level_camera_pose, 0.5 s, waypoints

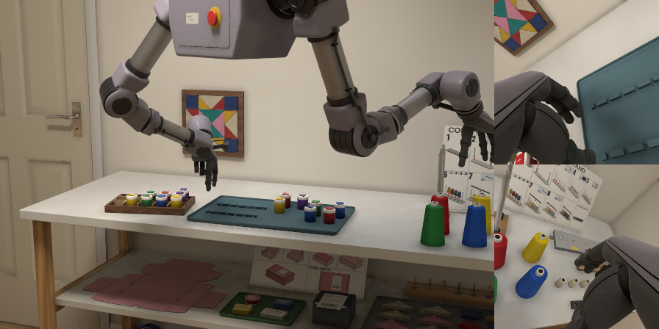R 588 347 1753, 0 100 0, 79 0 61, 96, tips 15 -12 123, 26 105 124, 5 106 125, -16 106 122, -40 102 103. L -120 513 2188, -1 100 0, -11 0 -99, 44, tips 15 -17 125, 23 -76 126, 5 -76 125, -11 -40 66, -27 -37 59. Base. Camera 610, 0 20 98, 100 0 0
R647587688500600500579500561096t500500500i500500500m500500500r500500500l500500500 L470628797499600500489500401044t500500500i500500500m500500500r500500500l500500500 B500500500

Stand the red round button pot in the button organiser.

L511628783500600500436500423045t500499500
